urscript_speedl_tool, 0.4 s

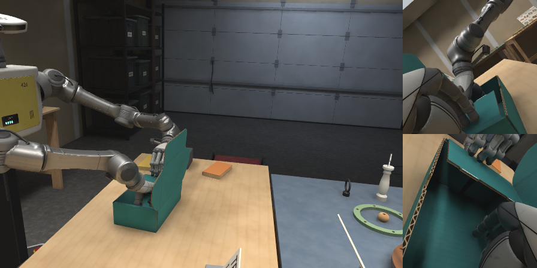R -162 586 950, 7 100 -4, 61 -1 79, 73, tips 9 -10 132, 16 110 135, 6 47 81, -11 44 72. L -163 508 1111, -8 83 -55, 11 55 83, 22, tips 15 -31 134, 24 -67 134, 6 -71 135, -11 -71 131. Base. Camera 601, 1 29 96, 100 -4 0

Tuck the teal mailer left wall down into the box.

speedl(in_tool([-0.001, -0.001, 0.000, 0.00, 0.00, 0.00]), a=5) # right
rq_move(113) # right
set_thumb([0.000, 0.000, 0.000]) # right
set_index([0.000, 0.000, 0.000]) # right
set_middle([0.000, 0.000, 0.000]) # right
set_ring([0.000, 0.000, 0.000]) # right
speedl(in_tool([0.016, 0.008, 0.032, -0.65, 0.04, 0.12]), a=5) # left
rq_move(196) # left
set_thumb([0.000, 0.000, 0.000]) # left
set_index([0.001, 0.000, -0.002]) # left
set_middle([0.000, 0.000, 0.000]) # left
set_ring([0.000, 0.000, 0.000]) # left
set_base([0.000, 0.000, 0.000])
